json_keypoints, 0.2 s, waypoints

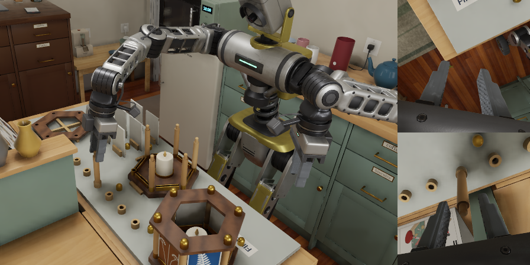R 622 -58 131, 17 -3 -98, 18 98 0, 38. L 366 397 231, 0 0 -100, -65 -76 0, 38. Base. Camera 1009 726 735, -60 -61 -52, -75 66 8
{"right": {"points": [601.1, -54.1, 248.8, 616.6, -86.2, 130.6, 626.7, -29.4, 130.6]}, "left": {"points": [366.0, 397.1, 351.3, 347.6, 374.5, 231.4, 384.9, 418.5, 231.2]}, "base": [0.0, 0.0, 0.000]}

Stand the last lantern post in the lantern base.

{"right": {"points": [605.6, -55.6, 222.6, 621.3, -87.9, 104.5, 631.4, -31.0, 104.4]}, "left": {"points": [366.0, 397.3, 351.2, 347.6, 374.7, 231.3, 384.9, 418.7, 231.2]}, "base": [-0.1, 0.0, 0.000]}
